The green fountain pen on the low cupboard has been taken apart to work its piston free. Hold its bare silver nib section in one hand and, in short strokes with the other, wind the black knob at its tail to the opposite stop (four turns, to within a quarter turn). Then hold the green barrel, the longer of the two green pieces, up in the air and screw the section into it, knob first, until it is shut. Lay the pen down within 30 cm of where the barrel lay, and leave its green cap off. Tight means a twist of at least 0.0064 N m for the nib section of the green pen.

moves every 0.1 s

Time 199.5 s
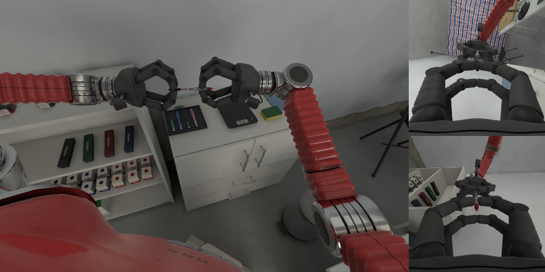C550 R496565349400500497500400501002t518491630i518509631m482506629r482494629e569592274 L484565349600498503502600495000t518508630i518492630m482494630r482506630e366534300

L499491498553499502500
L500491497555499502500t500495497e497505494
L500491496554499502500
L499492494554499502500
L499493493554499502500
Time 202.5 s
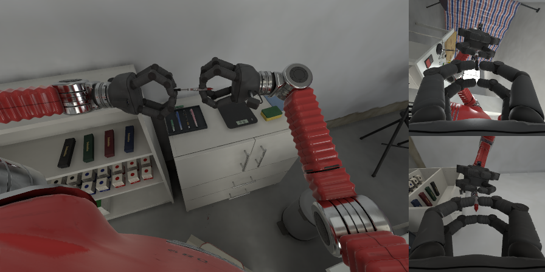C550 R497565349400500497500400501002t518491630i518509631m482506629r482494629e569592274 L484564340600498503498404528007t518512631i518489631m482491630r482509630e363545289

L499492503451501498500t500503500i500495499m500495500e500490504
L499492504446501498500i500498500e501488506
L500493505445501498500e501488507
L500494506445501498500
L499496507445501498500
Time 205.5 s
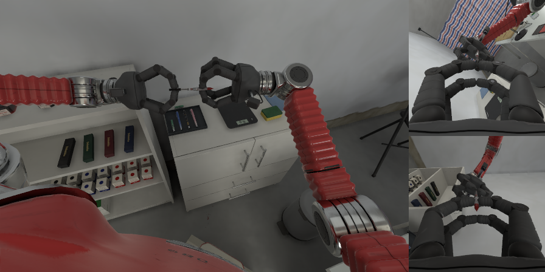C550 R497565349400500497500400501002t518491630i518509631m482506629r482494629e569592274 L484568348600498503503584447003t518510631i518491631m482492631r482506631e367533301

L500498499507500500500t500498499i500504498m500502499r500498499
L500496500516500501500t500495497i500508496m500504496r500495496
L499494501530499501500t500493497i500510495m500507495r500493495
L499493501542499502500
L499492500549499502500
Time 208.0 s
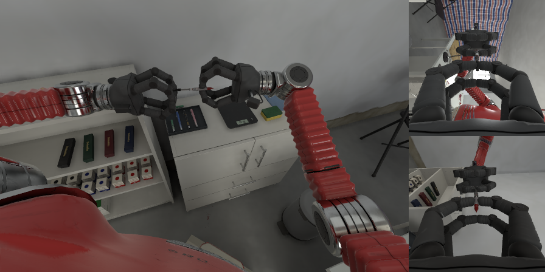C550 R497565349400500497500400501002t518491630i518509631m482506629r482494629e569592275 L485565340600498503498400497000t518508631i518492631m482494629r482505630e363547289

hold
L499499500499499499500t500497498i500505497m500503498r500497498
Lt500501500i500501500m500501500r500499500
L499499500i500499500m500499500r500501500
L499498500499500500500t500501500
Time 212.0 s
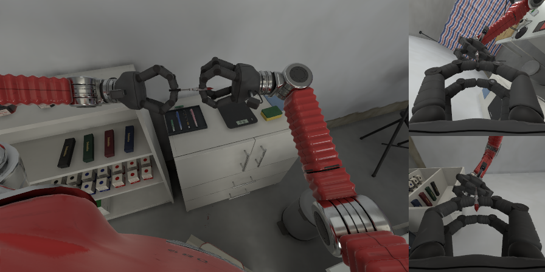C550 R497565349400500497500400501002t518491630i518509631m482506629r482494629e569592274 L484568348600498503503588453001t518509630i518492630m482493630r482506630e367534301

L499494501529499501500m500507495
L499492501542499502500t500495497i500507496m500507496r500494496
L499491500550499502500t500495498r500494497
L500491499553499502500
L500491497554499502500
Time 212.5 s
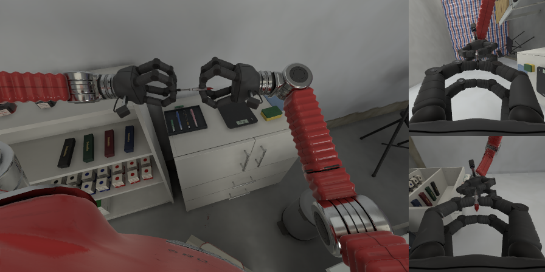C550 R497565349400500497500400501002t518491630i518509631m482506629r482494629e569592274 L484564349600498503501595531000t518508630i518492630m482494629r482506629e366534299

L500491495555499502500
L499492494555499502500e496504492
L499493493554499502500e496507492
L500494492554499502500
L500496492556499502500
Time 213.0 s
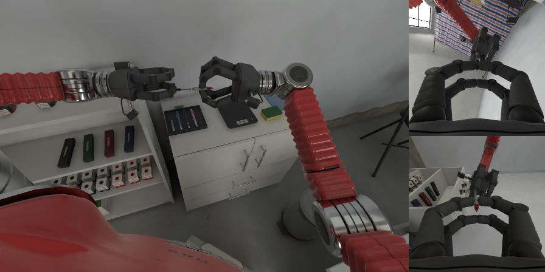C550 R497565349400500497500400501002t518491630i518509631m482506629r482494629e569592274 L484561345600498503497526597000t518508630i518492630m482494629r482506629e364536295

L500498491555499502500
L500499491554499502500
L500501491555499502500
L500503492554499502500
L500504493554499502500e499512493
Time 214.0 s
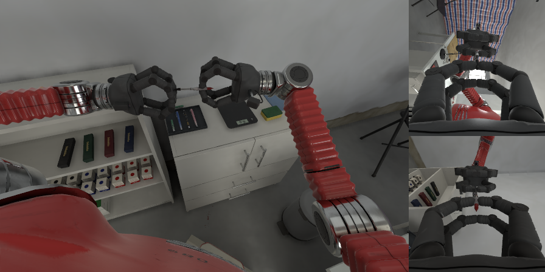C550 R497565349400500497500400501002t518491630i518509631m482506629r482494629e569592274 L485565340600498503498400504000t518508630i518492630m482494629r482506629e363545289

L500501499512500500500
L499500499504500500500
hold
hold
L500498500499500500500t500497498i500506497m500505498r500495498
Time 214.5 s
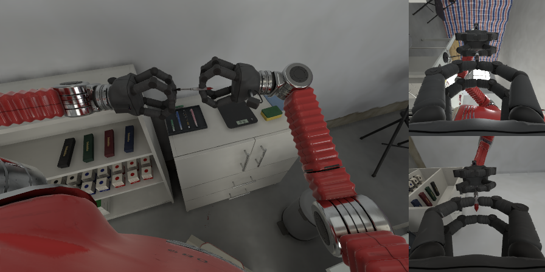C550 R497565349400500497500400501002t518491630i518509631m482506629r482494629e569592274 L484565340600498504498400497000t518508630i518492630m482494629r482506629e363546289

Lt500499499i500502499m500502499r500498499
Lt500501500i500499500m500499500r500501500
L500498499498500500500
L500497499493501500500t500501500i500499500r500501500
L500496500484501499500t500501500m500499500r500501500
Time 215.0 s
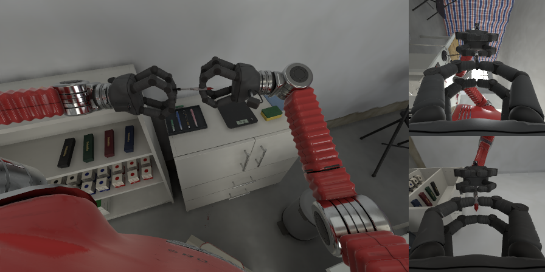C550 R497565349400500497500400501002t518491630i518509631m482506629r482494629e569592275 L485565340600498503498400505004t518510630i518490630m482493630r482508630e363545289

L500494501470501499500t500503500i500497500m500497500r500503500
L499493501458501498500t500504500i500496500m500496500r500504500
L499492502451501498500t500502500
L499492504447501498500t500501500m500497500r500503500
L500493505446501498500m500497500
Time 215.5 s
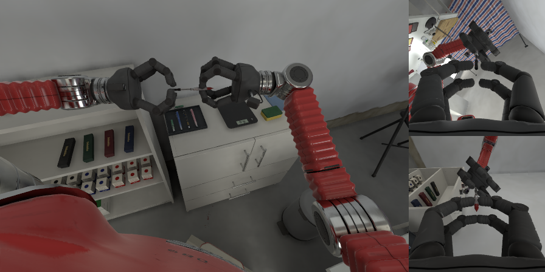C550 R497565349400500497500400501002t518491630i518509631m482506629r482494629e569592275 L484562342600498503496435576011t518513630i518486631m482488630r482512630e363540291

L500494506446501498500m500498501r500502501e502494506
L500496507445501498500
L499497508446501498500m500499501
L499499508445501498500
L499501508445501498500
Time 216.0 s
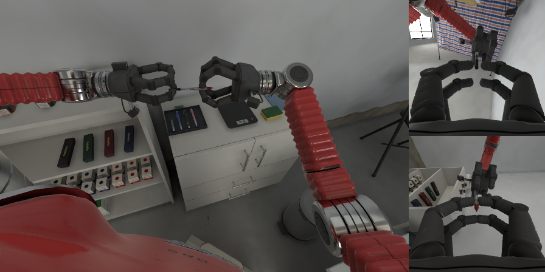C550 R497565349400500497500400501002t518491630i518509631m482506629r482494629e569592275 L484561346600498503497527596011t518514630i518486631m482486631r482513630e364535295

L500502506445501498500
L500503506445501497500
L500505505446501497500
L500506504445501498500
L500506502445502498500
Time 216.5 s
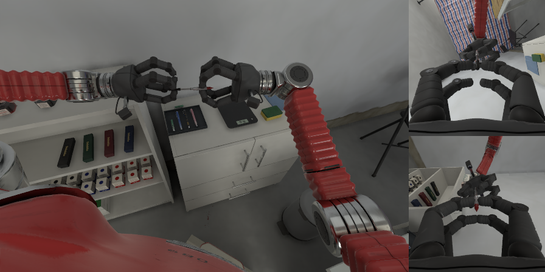C550 R497565349400500497500400501002t518491630i518509631m482506629r482494629e569592274 L484563349600498503501596530011t518514630i518486631m482486631r482513631e366533299

L499507501445501498500e501501504
L500507499448501498500
L500505498452501498500
L500504498464501499500
L500502498476501499500
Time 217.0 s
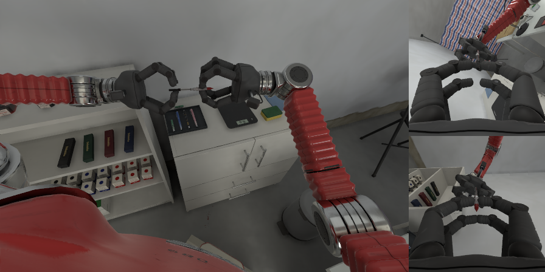C550 R497565349400500497500400501002t518491630i518509631m482506629r482494629e569592274 L484567348600498503503587452011t518514630i518486631m482486631r482513631e367533301

L500500498488500499500
L500500499496500500500
hold
hold
L499498499501500500500t500498500i500502500m500502500r500498500
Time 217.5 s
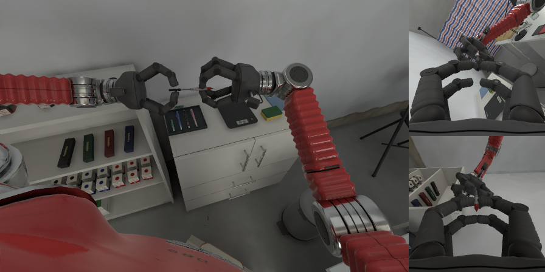C550 R497565349400500497500400501002t518491630i518509631m482506629r482494629e569592274 L484568348600498503503584446011t518513630i518486631m482486631r482513631e367533301

Lt500495500i500505500m500505500r500495500
L499498499501500500500m500505500
Lt500496501i500505500m500505500r500495500
Lt500501500i500505500m500505500r500495500
L500499499502500500500i500501499m500501499r500499499
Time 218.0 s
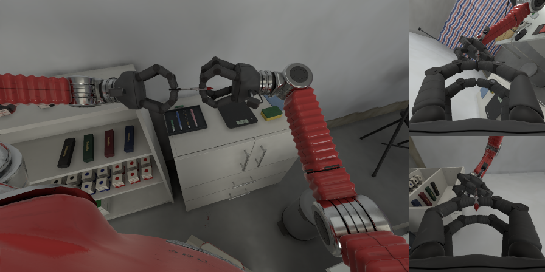C550 R497565349400500497500400501002t518491630i518509631m482506629r482494629e569592274 L484567348600498503503584447002t518509631i518491631m482492631r482507631e367533301

L500498500507499500500t500498498i500503497m500503497r500497498
L500497500515499500500t500495497i500505496m500506496r500495496
L500495501529499501500t500494497i500507496m500507496r500493496
L499492501543499502500
L499490500550499502500i500508497m500507497
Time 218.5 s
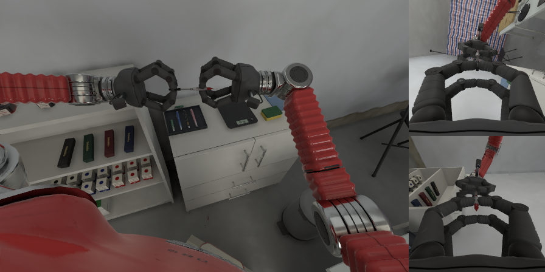C550 R497565349400500497500400501002t518491631i518509631m482506629r482494629e569592274 L484565349600498504503600493000t518508630i518492630m482494629r482506629e366533300

L499490499554499502500t500495498
L499491497555499502500i500508496e497504494
L500492496555499502500t500495497r500493496e497504494
L500492494555499502500e497505494
L500493493555499502500e496504493
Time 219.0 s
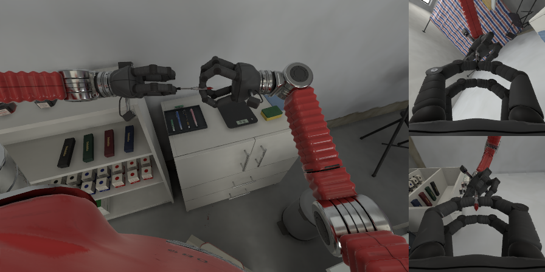C550 R497565349400500497500400501002t518491631i518509631m482506629r482494629e569592274 L484561347600497503499561579000t518508630i518492630m482494630r482506630e365535297

L500495492554499502500e497504493
L500496491555499502500e496505493
L500498491555498502500e497505492
Re500500500 L500499491555498502500e497507491
L500501492554499502500e498508492
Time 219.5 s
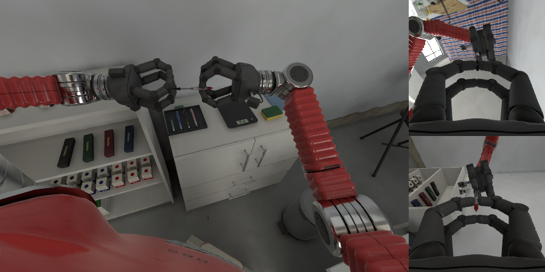C550 R497565349400500497500400501002t518491631i518509631m482506629r482494629e569592275 L484561343600498503496467594000t518508630i518492630m482494630r482506630e364537293

L500502492554499502500e499511493
L500504493554499502500
L500504494554499502500
L500505496552499502500
L500506497549499502500
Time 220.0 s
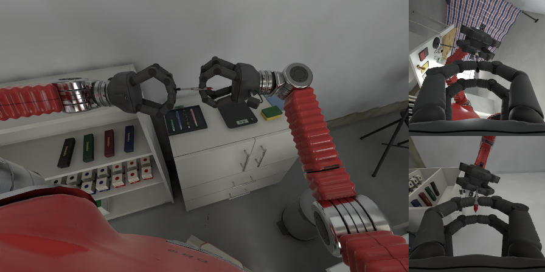C550 R497565349400500497500400501002t518490631i518509631m482506629r482494629e569592275 L484564340600498503497404528000t518508630i518493630m482494630r482506630e363543290

L500504498536499501500
L500502499524499501500
L500500499512499501500
Lt500496499i500506497m500507496r500492496
hold
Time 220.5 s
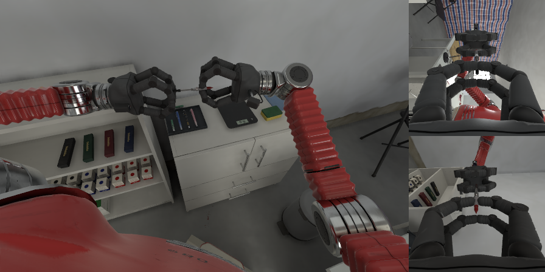C550 R497565349400500497500400501002t518491631i518509631m482506629r482494629e569592275 L484565340600498503498400497000t518506629i518495629m482494630r482506630e363545289

hold
Lt500497498
Lt500503504i500500503m500501503r500499503
Lt500524517i500476517m500477517r500523517
Lt500550520i500456520m500457520r500544520
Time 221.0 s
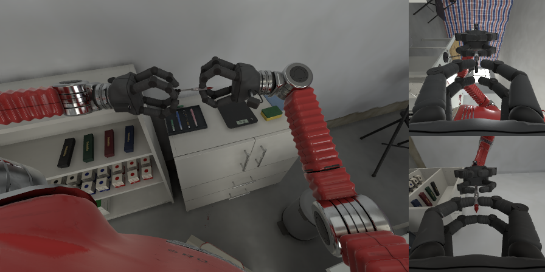C550 R497565349400500497500400501002t518491631i518509631m482506629r482494629e569592275 L484565340600498504498400497023t519521643i518482642m482483642r482518642e363545289

Lt500554512i500439511m500439511r500557512
Lt500541499i500454500m500453500r500543501
Lt500521496i500474496r500524497
Li500490497m500490497r500513497
Rm500491494r500509494 Lt500503499
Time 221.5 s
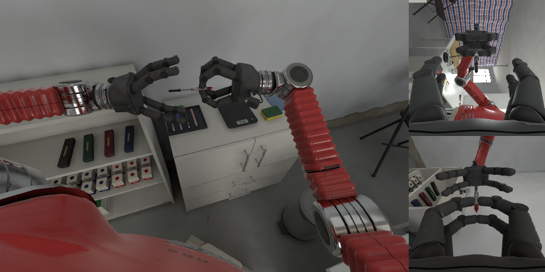C550 R497565349400500497500400501002t518491631i518509631m482506629r482494629e569592275 L484565340600498504498400497126t519573647i518427647m482427647r482572648e363545289

Rt500508495i500487492m500490494r500510494 Lt500502500
Rm500491494r500509494 L499499499t500495500i500502500m500501500r500499499
Rm500490494r500510494 L497499499t500489500i500505500m500505500r500495499
L493499499t500488500i500508500m500508500r500492500
L487499499t500491500i500510500m500510500r500491500
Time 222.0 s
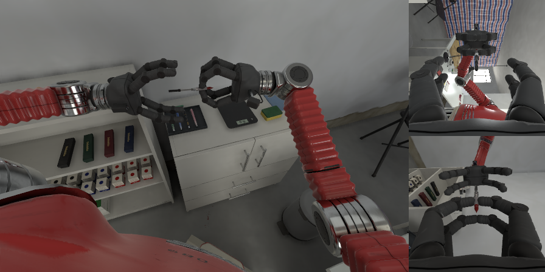C550 R497565349400500497500400501002t518491630i518509631m482506629r482494629e569592274 L483565340600498504499400497116t519564647i518432647m482432647r482568647e362545288

L481499499t500494500i500510500m500510500r500490500
L475499498t500495500i500510500m500510500r500490500
L473500498499501500500t500496500i500510500m500511500r500490500
L475503502493501502500t500495500i500511500m500511500r500489500e497497485
L481507507485500505500t500494500i500511500m500511500r500489500
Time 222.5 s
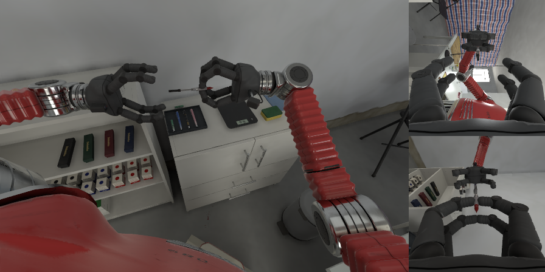C550 R497565349400500497500400500002t518491630i518509631m482506629r482494629e569592275 L470566340600501503500400504088t519554647i518450647m482450647r482550647e360544278

L489515513473498509500t500493500i500511500m500510500r500489500
L497520518462497512500t500493500i500511500m500511500r500489500
L502523521457494514500t500493500i500511500m500511500r500489500
L503522521457492514500t500492500i500512500m500512500r500489500
L502522519459489513500t500492500i500512500m500511500r500489500
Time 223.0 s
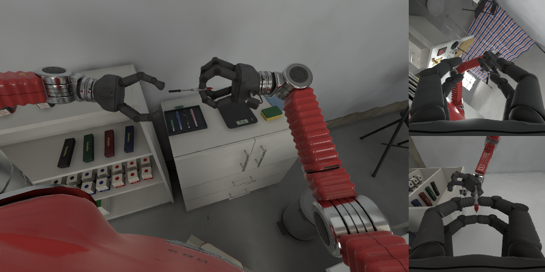C550 R497565349400500497500400501002t518491630i518509631m482506629r482494629e569592274 L469578350597526503517428567059t519542647i518467647m482467647r482534647e362534288

L502520518462488513500t500491500i500512500m500512500r500488500
L502519518464487513500t500491499i500512499m500512499r500488499
L502519518466485512500t500490499i500512499m500512499r500488499
L502518517468484512500t500489500i500505500m500506500r500494500
L501518516469483512500t500489500i500504500m500505500r500495500
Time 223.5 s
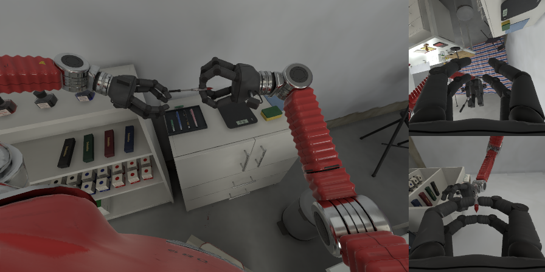C550 R497565349400500497500400501002t518491630i518509631m482506629r482494629e569592274 L470589359588547504507479597030t519528647i518482646m482481646r482519646e366531300

L501518516469481512500t500489500r500497500
L502518517470480512500t500498499i500504499m500504499r500496499
Re500500501 L502517516472479511500t500499500i500500501m500501500r500499500e510507519
L502517516473478511500t500497500i500500501
L502519516474476512500t500498499i500502499m500502499r500498499
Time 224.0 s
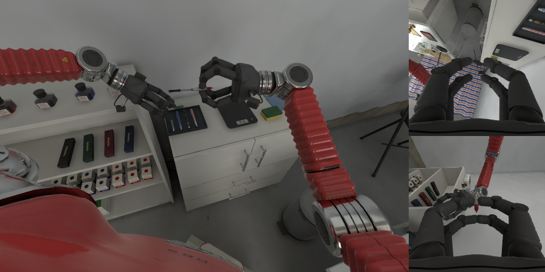C550 R497565349400500497500400501002t518491630i518509631m482506629r482494629e569592275 L471600368574567503468531590019t519518646i518483647m482484646r482516646e371535309

L502518517475475512500t500500501i500501499m500499500r500501500
L501520519477475513500t500498500m500499500r500500501
L501523522477474514500t500497499i500504499m500504499r500496499
L500527524480474515500t500493498i500509497m500510497r500490497
L498529527484476515500t500499500i500500501m500501500r500499499
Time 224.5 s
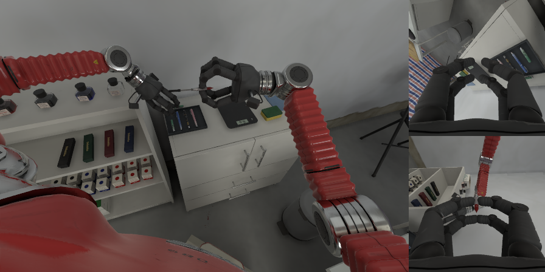C550 R497565349400500497500400501002t518491630i518509631m482506629r482494629e569592274 L471614380554584502426546549008t519514645i518490644m482490645r482510645e380547320

L496531529488479515500t500501501i500496501m500496501r500504501
L496530529490481515500i500494502m500494502r500506502
L496531530491481515500
L496531529493481515500
L496532529494480515500
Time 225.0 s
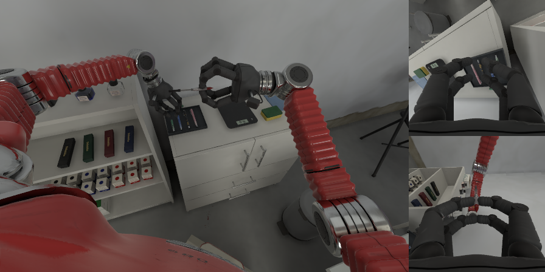C550 R497565349400500497500400501002t518491630i518509631m482506629r482494629e569592274 L468631395529596501405529512015t519516646i518484647m482485646r482516646e396559332

L496531529495480515500
L496531530496480515500
L496532530497480516500
L493529525498483514500
L489525518500487511500
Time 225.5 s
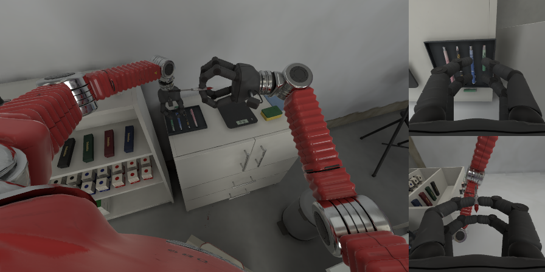C550 R496565349400500497500400501002t518491630i518509631m482506629r482494629e568592274 L464648410503600499402503478015t519516646i518484647m482485646r482516646e418567342

L486520509501491507500
L486512502
L489506498
hold
hold
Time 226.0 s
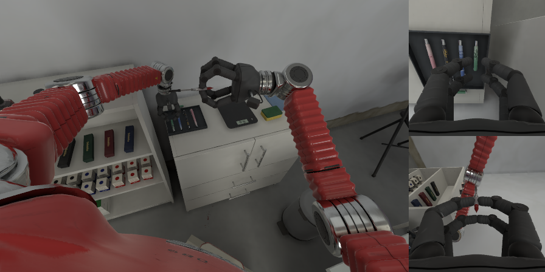C550 R497565349400500497500400501002t518491630i518509631m482506629r482494629e569592274 L460653411499600500404500473015t519516646i518484647m482485646r482516646e422569342

hold
hold
L499502499
L500507500
L501514502499501500500
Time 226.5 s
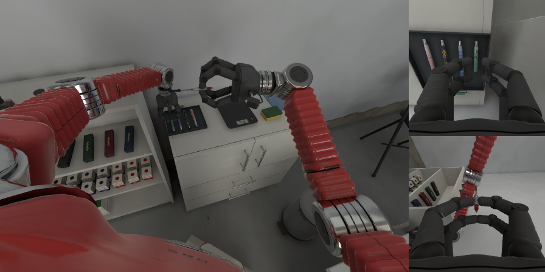C550 R497565349400500497500400501002t518491630i518509631m482506629r482494629e569592274 L460655412499600500404500473015t519516646i518484647m482485646r482516646e423570342

L502518503
L502518502500501499500
L501516501
L500512500
L500510500
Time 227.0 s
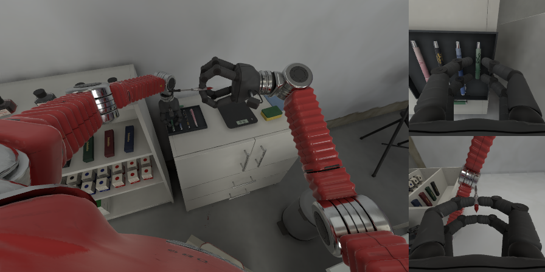C550 R497565349400500497500400501002t518491630i518509631m482506629r482494629e569592274 L461664413500600500403500474015t519516646i518484647m482485646r482516646e430574342

L499506499
L499503499
L500501499
hold
hold
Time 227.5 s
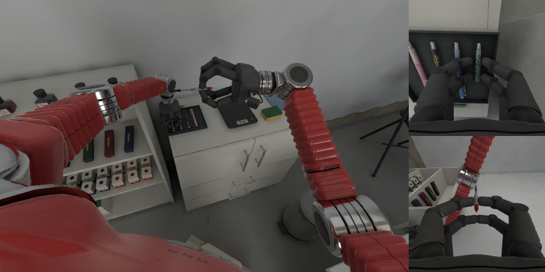C550 R497565349400500497500400501002t518491630i518509631m482506629r482494629e569592274 L460666412500600500403500474015t519516646i518484647m482485646r482516646e432575342

hold
L501498500500501500500t500502500i500498500m500498500r500502500
L504498501t500506500i500494500m500494500r500506500
L505498501t500509500i500491500m500491500r500509500
L505499501t500510500i500489500m500489500r500511500
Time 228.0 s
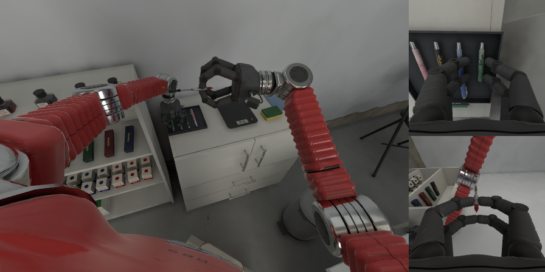C550 R497565349400500497500400501002t518491630i518509631m482506629r482494629e568592274 L462666413500600500403500475030t519523646i518478647m482478646r482522647e433575342

L504499501t500510500i500489500m500487500r500511500
L504498501t500509500i500491500m500489500r500509500
L504498500i500494500m500493500r500507500
L503498500r500504500
L502499500m500499500
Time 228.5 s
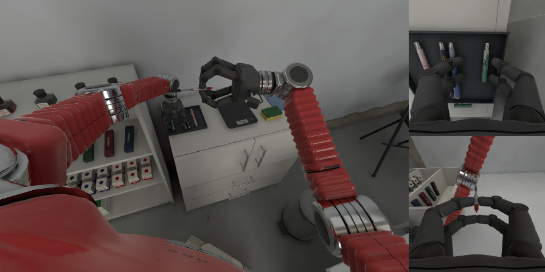C550 R497565349400500497500400501002t518491630i518509631m482506629r482494629e569592274 L464666414500600500403500475051t519534646i518467647m482466646r482533646e436575343

L502498500
hold
hold
hold
Lt500497500i500504500m500503500r500497500
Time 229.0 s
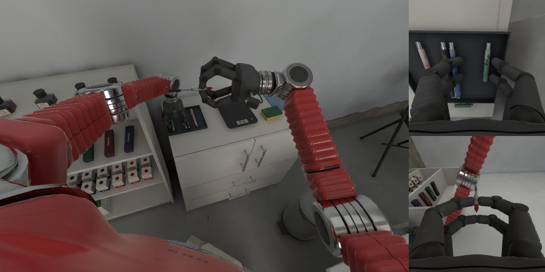C550 R497565349400500497500400501002t518491630i518509631m482506629r482494629e569592274 L464666414500600500403500475051t519534646i518467647m482466646r482534646e437575343

Lt500493500i500507500m500507500r500493500
Lt500490500i500510500m500510500r500490500
Lt500489500i500511500m500511500r500489500
Lt500489500i500511500m500511500r500489500
Lt500498500i500502500m500502500r500498500
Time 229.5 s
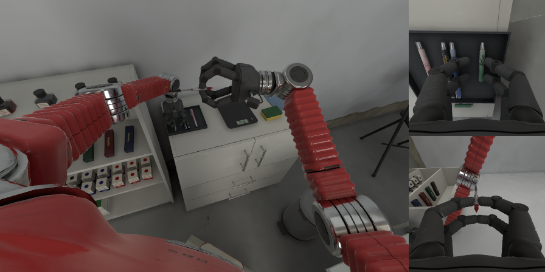C550 R497565349400500497500400501002t518491630i518509631m482506629r482494629e569592274 L464666414500600500403500475024t519520647i518480647m482479647r482521647e437575343

Lt500496499i500507498m500507498r500493498
Lt500499500i500502500m500501500r500499500
Lt500496500i500504500m500504500r500496500
Lt500497501m500503501r500497501
Lt500499500m500502500r500498500
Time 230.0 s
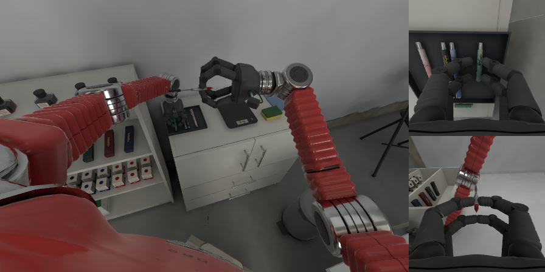C550 R497565349400500497500400501002t518491630i518509631m482506629r482494629e569592274 L464666414500600500403500475014t519515647i518485646m482484646r482516646e437575343

Lt500495498i500508497m500507497r500492497
Lt500491496i500514495m500512495r500487495
Lm500512496
L500497500t500504502i500494503m500495503r500505503
L499494500t500504502i500496502m500496502r500503502
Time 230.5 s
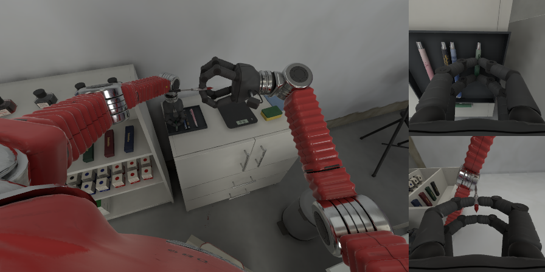C550 R497565349400500497500400501002t518491630i518509631m482506629r482494629e569592274 L465666414500600500403500475004t519511645i518491645m482490645r482510645e437575343

L499489499t500499501i500501500m500502500r500498500
L499484499t500502501i500496501m500497501r500504501
L500483499
L500490499
hold
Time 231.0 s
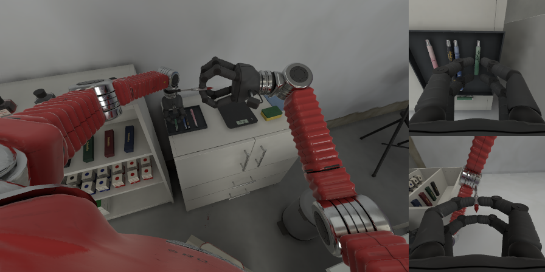C550 R497565349400500497500400501002t518491630i518509631m482506629r482494629e569592274 L464660414500600500403500475011t519514646i518487646m482487646r482514646e432573343

hold
L500498499t500502501i500498501m500498501r500501501
Lt500512504i500488504m500488504r500512504
Lt500532506i500467506m500468506r500532506
Lt500539503i500460503m500460503r500540503
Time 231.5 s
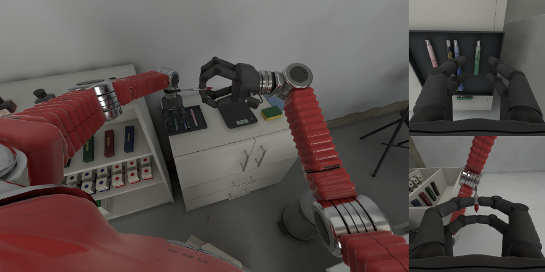C550 R497565349400500497500400501002t518491630i518509631m482506629r482494629e569592274 L464660414500600500403500475055t519537652i518465652m482466652r482535652e432573343

Lt500539498i500462498m500461498r500538498
Lt500529494i500468494m500468494r500531494
Lt500517495r500520495
Lt500506498
Rm500491494r500509494 Lt500502500m500496499
